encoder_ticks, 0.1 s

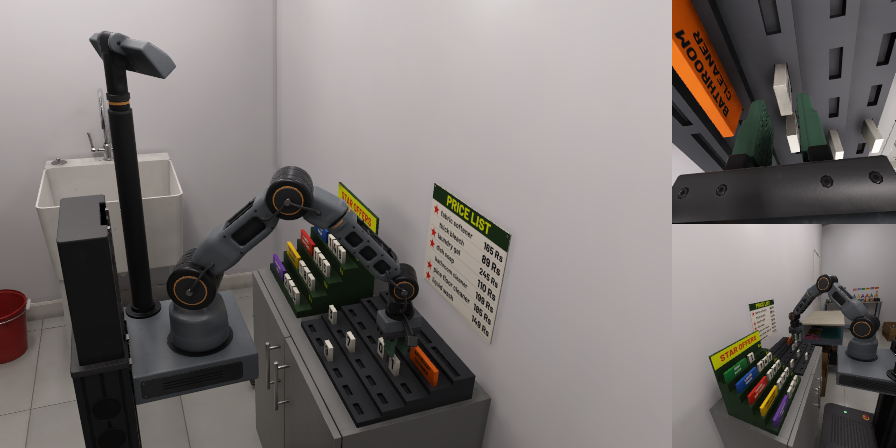R joints 23 37 98 1 45 -112, 505 -186 114, 0 1 -100, -100 2 0, 25. Torso joints 523. Base. Camera -90 -1188 978, 35 84 -42, 93 -37 4
2308,2472,3159,2054,2561,770,25,523,0,0,2048

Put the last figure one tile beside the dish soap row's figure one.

2308,2481,3158,2054,2553,770,25,523,0,0,2048
